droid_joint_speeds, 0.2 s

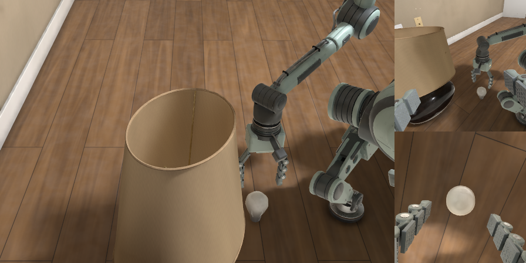R joints -10 12 0 87 12 -78 129, 368 -295 140, 0 0 -100, 77 -64 0, 85. L joints 11 25 -11 98 96 -83 114, 480 53 493, -3 -95 -32, -99 -1 11, 116. Torso joints 58. Camera 1136 229 976, -57 -56 -60, -70 71 1

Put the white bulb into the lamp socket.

[0.12, -0.05, -0.02, -0.49, -0.03, 0.36, -0.08, 0.31, 0.00, 0.00, 0.00, 0.00, 0.00, 0.00, 0.00, 0.00, 0.000]
